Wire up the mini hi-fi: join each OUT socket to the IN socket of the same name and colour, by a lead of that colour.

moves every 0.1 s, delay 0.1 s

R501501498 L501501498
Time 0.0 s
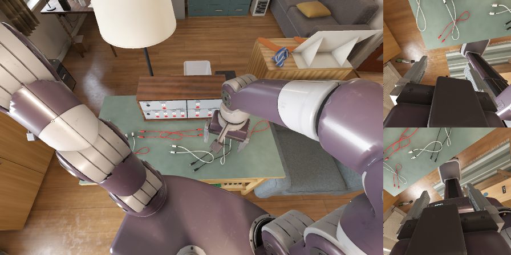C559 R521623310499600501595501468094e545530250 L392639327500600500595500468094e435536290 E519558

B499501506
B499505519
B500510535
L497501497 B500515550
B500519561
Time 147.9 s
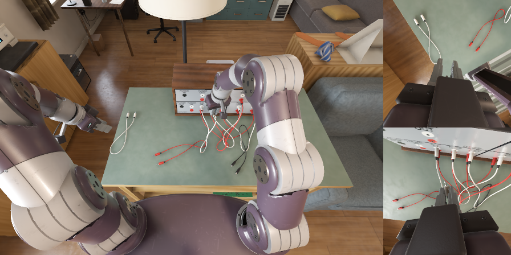C556 R528654378494598521597501525010e538553308 L413640345524592529577500436024e431541280 E500555

R563487504499514499500
R562492510500514499500
R557500517500513499500
R542508523500510499500
R524514526501506499500
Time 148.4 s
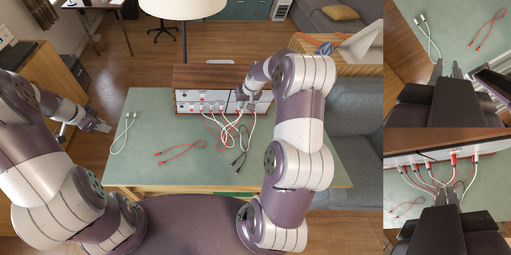C556 R556651385499598520600501504010e549554310 L413640345524592529577500436024e430541280 E500555

R510512522
R503507515
R501503508
R501502503
hold
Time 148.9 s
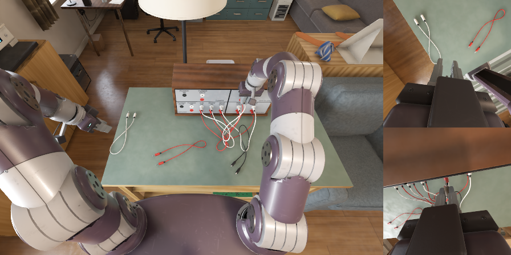C556 R560656394500598521600500500010e553563318 L413640345524593529577500436024e431541279 E500555

R500501498
hold
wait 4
R499500497
hold
hold
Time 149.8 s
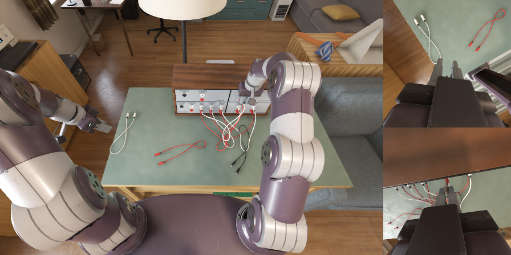C556 R560656394500598521600500500010e552563318 L413640345524593529577500436024e431541280 E500555

hold
R501500500
R502499502
R502499502
R501499502
R500500502
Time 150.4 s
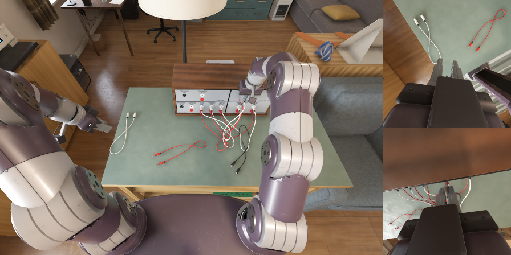C556 R561655396500598521600500500010e553564318 L413640345524593529577500436024e431541279 E500555

R500500501
R500500501500500500500
R500500500
R500500500
hold
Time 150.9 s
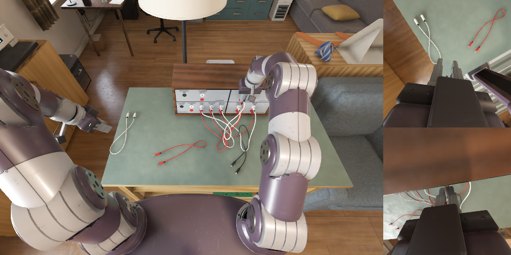C556 R560655398500598520600500500010e553566320 L413640345524593529577500436024e431541280 E500555

hold
R500500502
R500500505
R500500507
R500500507
R500500507
